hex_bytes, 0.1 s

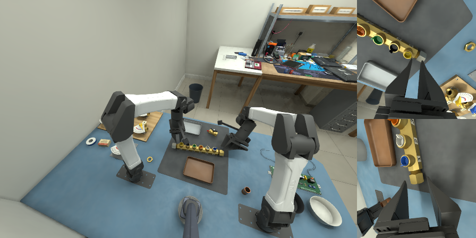R 255 596 357, -42 82 -38, 15 48 86, 45. L -2 549 367, -1 100 -2, -99 -2 -16, 20. Camera 645, 0 72 70, 100 0 0

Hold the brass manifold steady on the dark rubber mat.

7E87FB84980E7EA7FF666800800800800800800BD3
